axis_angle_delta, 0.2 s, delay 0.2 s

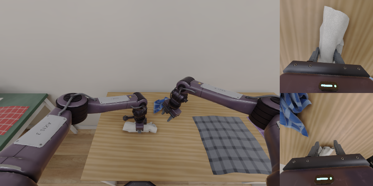R 524 -179 917, 0 17 -98, -87 -49 -8, 49. L 480 0 838, 0 0 -100, 100 1 0, 46. Base. Head 0 45. Camera 138 -2 1533, 70 0 -71, 0 -100 0

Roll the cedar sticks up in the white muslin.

right position: 0.0 0.0 0.0; rotation: -0.98 0.09 -0.16 0.1
left position: -0.2 0.2 1.7; rotation: 0.06 1.00 -0.01 1.9; gripper: 4.3
head: 0.1 0.0
